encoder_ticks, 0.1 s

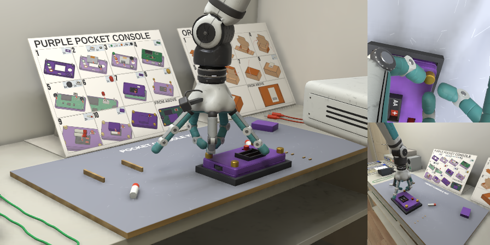R joints -37 28 123 0 29 62, 403 258 60, 0 0 -100, 90 -43 0, 23, tips 0 -20 132, 113 -37 129, 12 15 132, -12 16 132, -112 -36 130. Torso joints 709. Base. Camera -617 859 424, 86 -45 -25, -46 -89 2
1630,2367,3452,2052,2373,2754,23,0,-20,132,113,-37,129,12,15,132,-12,16,132,-112,-36,130,709,0,0,2048

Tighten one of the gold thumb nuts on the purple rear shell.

1630,2374,3450,2052,2367,2756,23,0,-20,133,113,-37,130,12,15,132,-12,16,132,-114,-37,128,709,0,0,2048
